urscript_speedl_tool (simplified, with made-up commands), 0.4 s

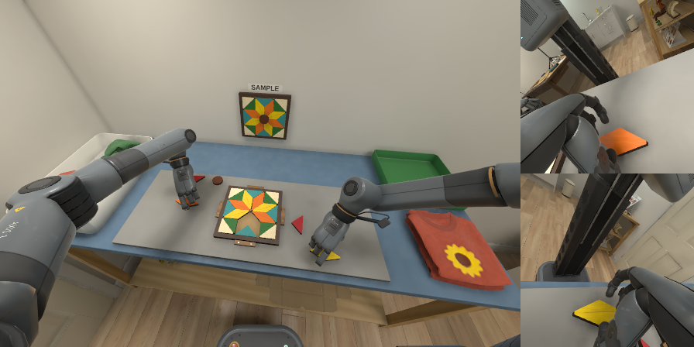R 198 598 229, 0 100 -1, -75 0 -66, 25, tips 17 18 108, 27 75 109, 6 44 75, -13 40 66. L -268 593 419, 1 100 0, -41 1 91, 26, tips 17 -17 108, 27 -75 110, 6 -44 75, -13 -40 66. Base. Camera 631, 0 73 68, 100 0 0

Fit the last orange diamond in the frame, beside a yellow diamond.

right: speedl(in_tool([0.000, 0.000, 0.000, 0.00, 0.00, 0.00]), a=5)
right: rq_move(188)
right: set_thumb([0.000, 0.000, 0.000])
right: set_index([0.000, 0.000, 0.000])
right: set_middle([0.000, 0.000, 0.000])
right: set_ring([0.000, 0.000, 0.000])
left: speedl(in_tool([0.010, 0.007, 0.005, 0.01, 0.00, 0.03]), a=5)
left: rq_move(186)
left: set_thumb([0.000, 0.000, 0.000])
left: set_index([0.000, 0.000, 0.000])
left: set_middle([0.000, 0.000, 0.000])
left: set_ring([0.000, 0.000, 0.000])
set_base([0.000, 0.000, 0.000])
